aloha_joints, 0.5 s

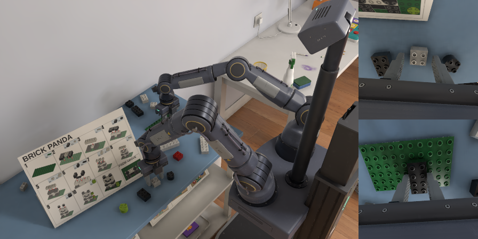R joints -25 74 9 44 -28 74 40, 593 85 30, 0 0 -100, -3 -100 0, 30. L joints 13 23 -11 109 -21 42 -20, 398 366 33, 0 0 -100, -21 -98 0, 51. Torso joints 413. Base. Camera -313 936 1193, 51 -52 -68, -73 -68 -3
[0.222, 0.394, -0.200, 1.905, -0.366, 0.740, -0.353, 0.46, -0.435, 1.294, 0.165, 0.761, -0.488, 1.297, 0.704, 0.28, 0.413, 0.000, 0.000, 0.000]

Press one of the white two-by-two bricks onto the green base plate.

[0.233, 0.427, -0.200, 1.908, -0.368, 0.706, -0.359, 0.10, -0.435, 1.294, 0.165, 0.762, -0.488, 1.297, 0.704, 0.37, 0.413, 0.000, 0.000, 0.000]
